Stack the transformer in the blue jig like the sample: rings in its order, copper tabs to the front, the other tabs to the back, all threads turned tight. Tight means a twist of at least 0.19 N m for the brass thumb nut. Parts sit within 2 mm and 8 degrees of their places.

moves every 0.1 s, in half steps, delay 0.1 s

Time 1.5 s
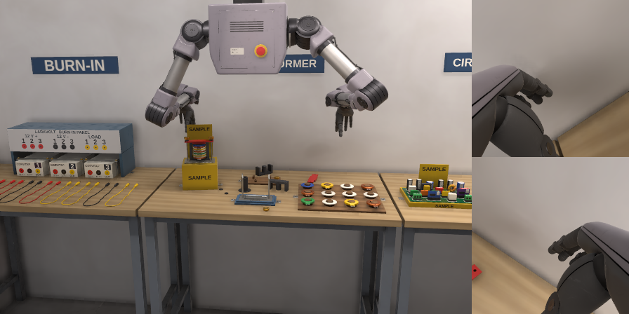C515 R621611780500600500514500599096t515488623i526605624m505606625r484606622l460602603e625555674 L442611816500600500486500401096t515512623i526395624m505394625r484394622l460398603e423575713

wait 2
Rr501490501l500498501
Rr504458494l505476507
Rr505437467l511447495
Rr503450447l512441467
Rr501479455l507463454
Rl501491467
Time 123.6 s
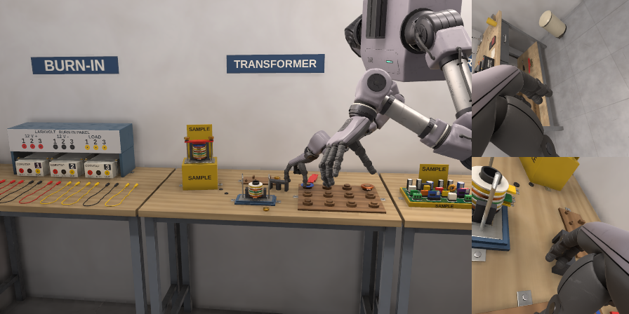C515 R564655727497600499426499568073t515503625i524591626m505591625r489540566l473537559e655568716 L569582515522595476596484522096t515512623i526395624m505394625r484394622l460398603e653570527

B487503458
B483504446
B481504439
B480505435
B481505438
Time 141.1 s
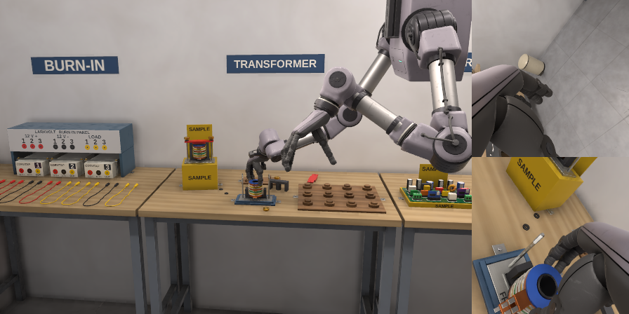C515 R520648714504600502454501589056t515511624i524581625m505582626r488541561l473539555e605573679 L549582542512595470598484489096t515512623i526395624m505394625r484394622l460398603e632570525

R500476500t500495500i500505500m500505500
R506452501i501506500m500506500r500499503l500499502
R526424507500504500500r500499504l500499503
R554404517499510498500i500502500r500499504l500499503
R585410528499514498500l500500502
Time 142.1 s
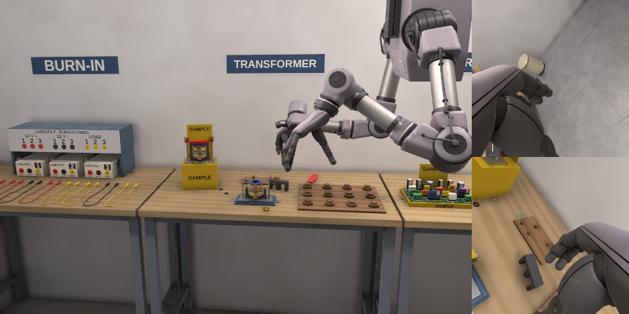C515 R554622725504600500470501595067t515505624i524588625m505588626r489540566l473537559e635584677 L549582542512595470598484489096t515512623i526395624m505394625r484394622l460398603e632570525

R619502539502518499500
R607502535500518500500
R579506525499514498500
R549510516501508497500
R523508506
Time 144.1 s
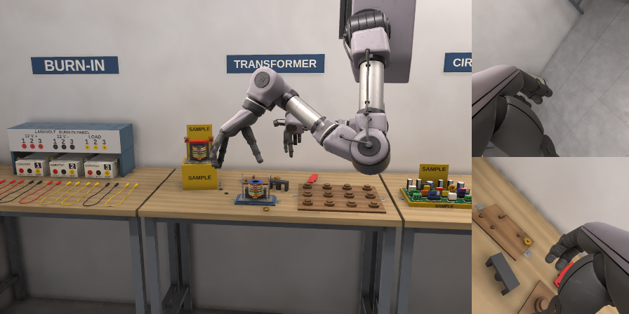C515 R558624737505600499497501600067t515505624i524588625m505588626r489540566l473537559e631584681 L502582550509595469596484477096t515512623i526395624m505394625r484394622l460398603e583570524

B566519470
B567519470
B565518471
B562517471
B558516473
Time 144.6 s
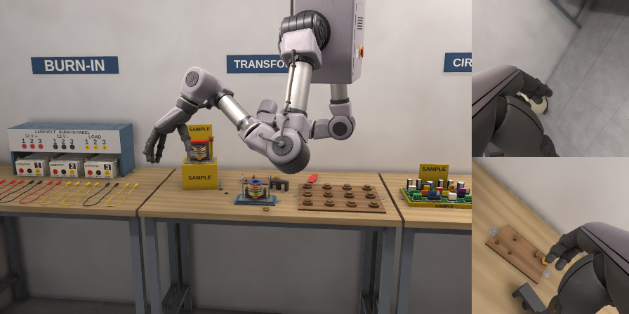C515 R531624744504600499509501600067t515505624i524588625m505588626r489540566l473537559e600584679 L452582566505595468592484466096t515512623i526395624m505394625r484394622l460398603e533570529

B554515475
B550514477
B544513480
B537511484
B528509487
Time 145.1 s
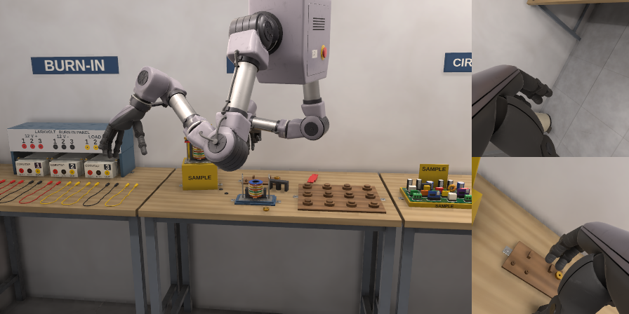C515 R513624751504600498518501598067t515505624i524588625m505588626r489540566l473537559e575584680 L419582580502595468589484458096t515512623i526395624m505394625r484394622l460398603e495570537

B521507490
B513504494
hold
hold
hold
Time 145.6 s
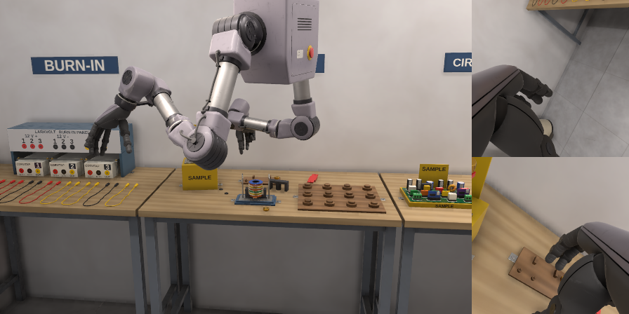C515 R508624753504600498521501598067t515505624i524588625m505588626r489540566l473537559e566584681 L409582585501595468588484455096t515512623i526395624m505394625r484394622l460398603e481570540

hold
hold
hold
R507494500
R519494500500504500500
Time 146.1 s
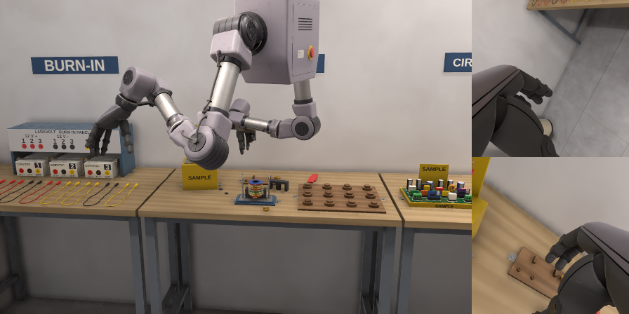C515 R508624753504600498521501598067t515505624i524588625m505588626r489540566l473537559e566584681 L410582585501595468588484455096t515512623i526395624m505394625r484394622l460398603e482570540

R553516496501510502500
R585544494502514503500
R614572495502518503500
R621590495502520503500
R614598495502518503500
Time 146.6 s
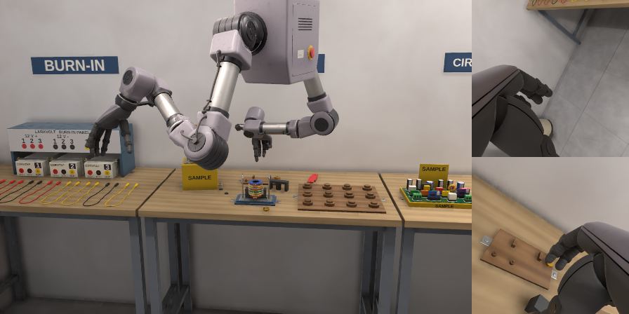C515 R529635752502600499532500595067t515505624i524588625m505588626r489540566l473537559e584580682 L410582585501595468588484455096t515512623i526395624m505394625r484394622l460398603e482570540

R597594494502516503500
R564578496501510502500
R529552497501504502500
R507524500500502500500
hold
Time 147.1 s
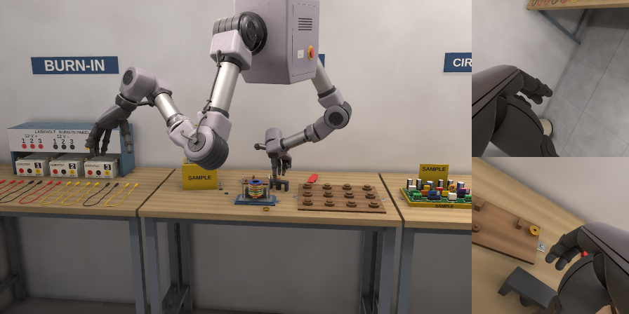C515 R547655751500600500541500591067t515505624i524588625m505588626r489540566l473537560e596574682 L410582585501595468588484455096t515512623i526395624m505394625r484394622l460398603e482570540

R498500501
hold
R499502498t500501500i500498500m500498500
R500516500t500505500i500495500m500495500
R502530499501498502500t500508500i499492500m500492500
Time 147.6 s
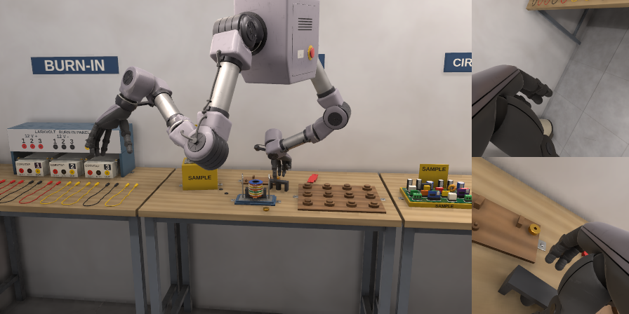C515 R547656751500600500542500591066t515506624i524587625m505587626r489540566l473537559e596574682 L410582585501595468588484455096t515512623i526395624m505394625r484394622l460398603e482570540

R499526498t500510500i499490500m500490500
R499514498t500511500i499489500m500489500
Rt500510500i499489500m500489500
Rt500510500i499489500m500489500
Rt500510500i499489500m500489500
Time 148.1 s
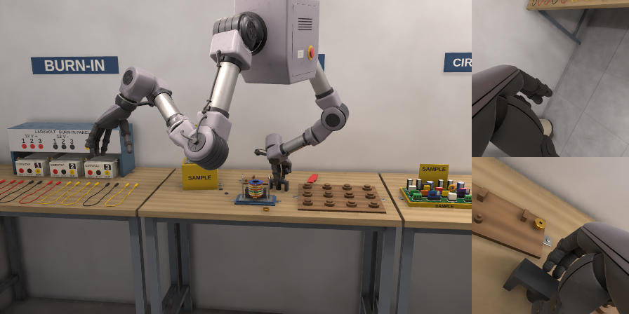C515 R547660751500600500541500591035t515521625i523571625m505571626r489540566l473537559e594575682 L410582585501595468588484455096t515512623i526395624m505394625r484394622l460398603e482570540

Rt500510500i499492500
Rt500506499i500498499m500498499
Rt502512496i500494498m500494497r500500499l500500499
Rt503524491i499487495m500488494r500500497l500500497
Rt504532487i499482494m500483492
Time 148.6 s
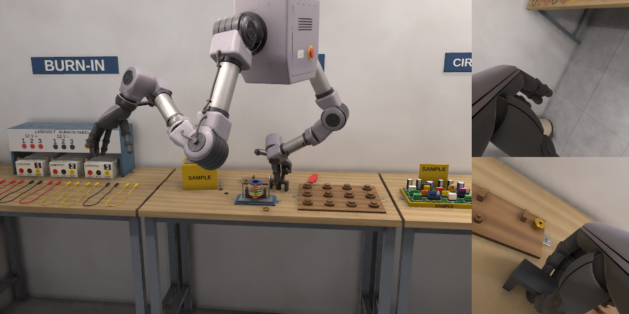C515 R547660751500600500541500591024t515527624i522565626m505565626r489540565l473537559e594575682 L410582585501595468588484455096t515512623i526395624m505394625r484394622l460398603e482570540

Rr500500497l500500497
R501498502t504532487i499482494m500483493r500500497l500500498
Rl500500498
Rr500500497l500500498
hold
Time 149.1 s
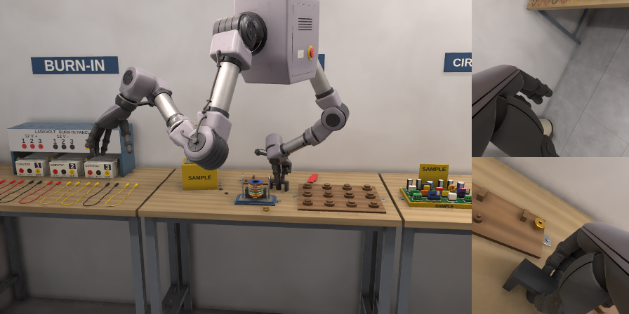C515 R547660751499600500541500591022t515528624i522565625m505564625r489540561l473537555e594575682 L410582585501595468588484455096t515512623i526395624m505394625r484394622l460398603e482570540

Rr500501497l500501498
hold
hold
Rr500501499l500501499
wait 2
Rt503532487r500501499l500501499
hold
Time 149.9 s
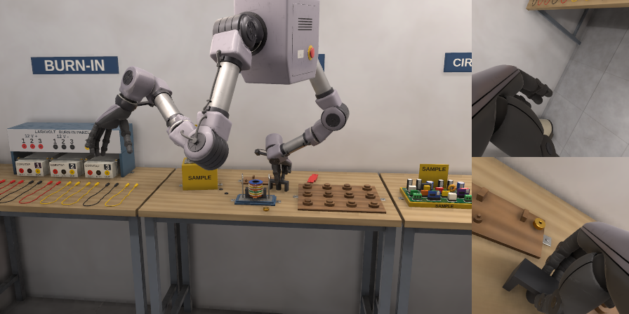C515 R547660751500600500541500591022t515528624i522565625m505564625r488542557l472539552e594575682 L410582585501595468588484455096t515512623i526395624m505394625r484394622l460398603e482570540

R501498502
hold
hold
hold
R500474500499498498500
R498448497499494498500
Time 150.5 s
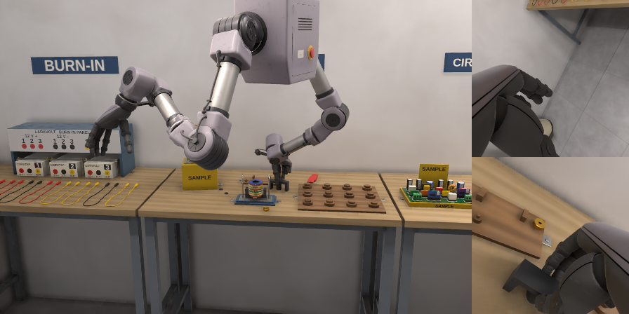C515 R547660751500600500541500591022t514528624i522564625m505565626r488543556l472540551e594575682 L410582585501595468588484455096t515512623i526395624m505394625r484394622l460398603e482570540

R495420492500476500500
R489396483500456500500
R484386479500442500500
R481390479500434500500
R482412476500432500500
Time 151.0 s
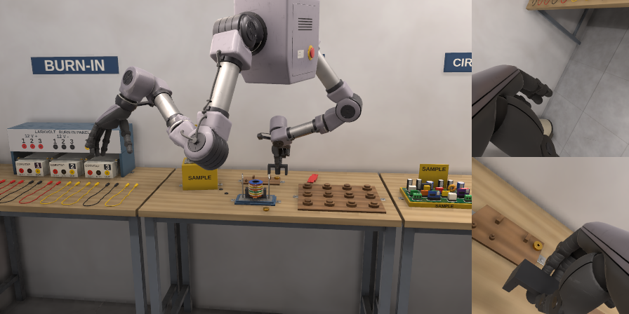C515 R545638748500600500513500599022t514528624i522565625m505565626r488543556l472540551e609565682 L410582585501595468588484455096t515512623i526395624m505394625r484394622l460398603e482570540

R482438476500432500500
R478466474500432500500
R479488475498432501500
R481498474498430501500
R482500476498432501500t505532487
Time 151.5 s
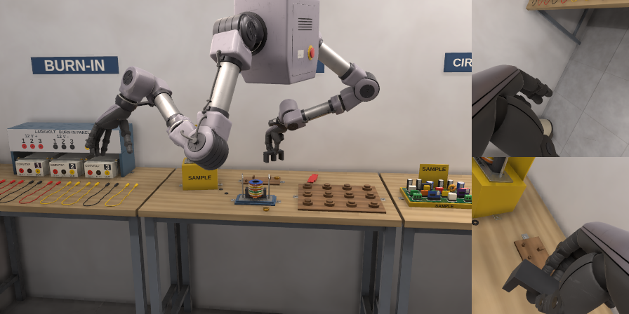C515 R540624741501600501455500589022t514528624i522564625m505565626r488543556l472540551e624547693 L410582585501595468588484455096t515512623i526395624m505394625r484394622l460398603e482570540

R482500476498432501500
R480500477498432501500
R480500477498432501500
R479500475498432501500
R482500476500432500500
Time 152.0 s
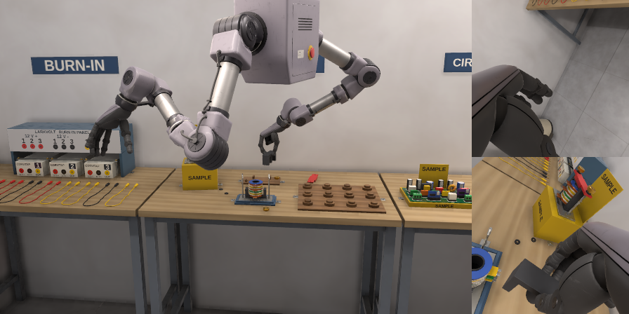C515 R535624734501600500410500544022t514528624i522565625m505565626r488543556l472540551e627537709 L410582585501595468588484455096t515512623i526395624m505394625r484394622l460398603e482570540

R480500477500432500500
R479500478498432501500
R479500478499430498500
R481500479499432498500
R480500477499432498500
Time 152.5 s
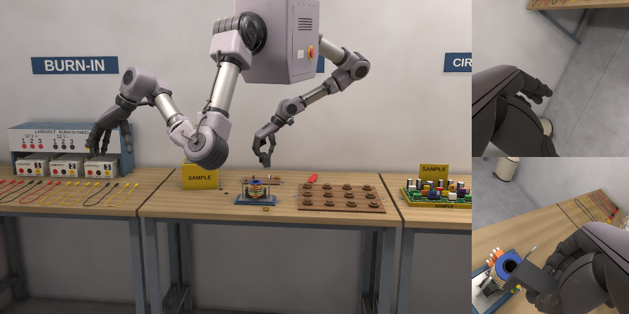C515 R530624727501600501404501474022t514528624i522565625m505565626r488543556l472540551e620532726 L410582585501595468588484455096t515512623i526395624m505394625r484394622l460398603e482570540

R480500477499434498500
R479498475497432499500
R480498477497432499500
R477498477497430499500
R477498477497434499500
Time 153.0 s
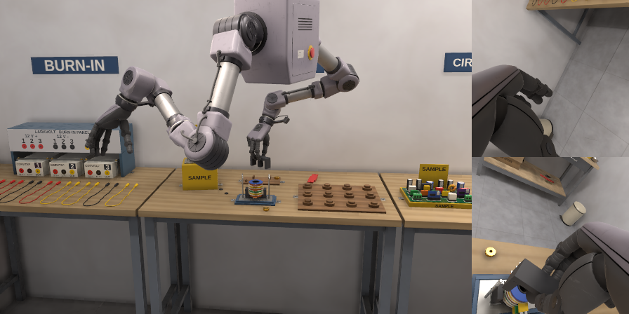C515 R525624720500600501440501420022t514528624i522565625m505565626r488543556l472540551e611547726 L410582585501595468588484455096t515512623i526395624m505394625r484394622l460398603e482570540

R479500478499436498500
R485500484499452498500
R491504489499472498500
R496528498499486498500
R497552499
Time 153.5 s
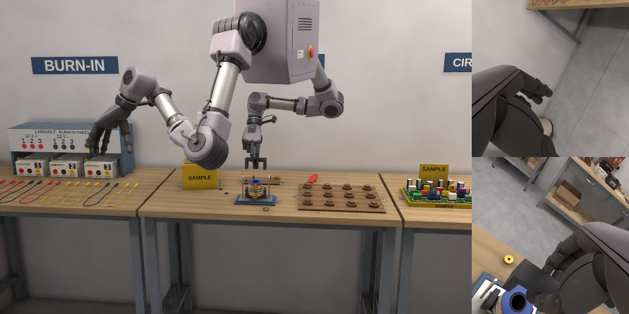C515 R521624714500600500484500401022t514528624i522565625m505565626r488543556l472540551e595569711 L410582585501595468588484455096t515512623i526395624m505394625r484394622l460398603e482570540

R499556498
R500546500
R500524500
hold
hold
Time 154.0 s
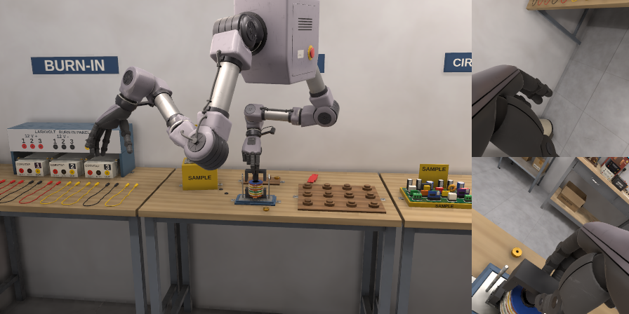C515 R520636714500600499486499401022t514528624i522565625m505565626r488543556l472540551e589575702 L410582585501595468588484455096t515512623i526395624m505394625r484394622l460398603e482570540

hold
R501500502
R501502502499498503500
R500504500499496503500
R500506500
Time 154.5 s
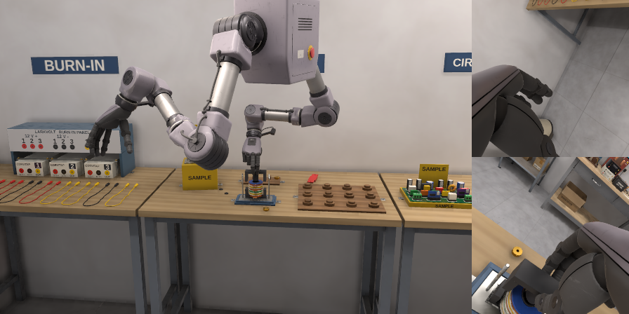C515 R521637714499600499487499401022t514528624i522565625m505565626r488543556l472540551e589575702 L410582585501595468588484455096t515512623i526395624m505394625r484394622l460398603e482570540

R498508501
R500508500
R500510500
R500510500
R498508501
